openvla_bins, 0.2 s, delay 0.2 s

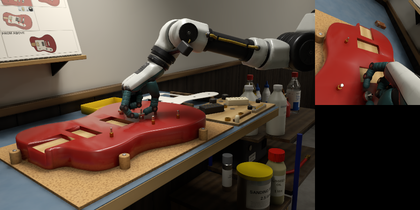R -42 32 739, 4 97 24, -95 11 -30, 7, tips 9 31 106, 28 61 108, 7 45 69, -10 41 63, -22 41 56. Base. Camera 258, -4 -97 -24

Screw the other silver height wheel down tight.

128 128 128 128 128 128 0 131 131 127 127 126 127 128 128 128 128 128 128 128 128 128 128 128 128
